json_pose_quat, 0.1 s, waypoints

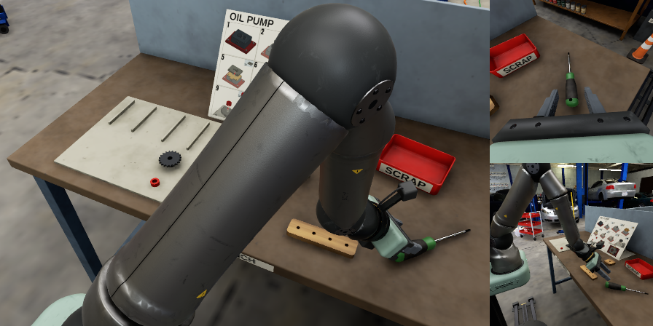R 497 -294 84, 52 -53 -67, -71 -71 0, 50. Camera -47 -217 741, 64 31 -70, 43 -90 -1
{"arm": {"position": [0.497, -0.294, 0.084], "rotation": [0.158, 0.844, -0.350, 0.374], "gripper": 0.050}}

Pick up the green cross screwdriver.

{"arm": {"position": [0.496, -0.295, 0.072], "rotation": [0.158, 0.844, -0.349, 0.374]}}
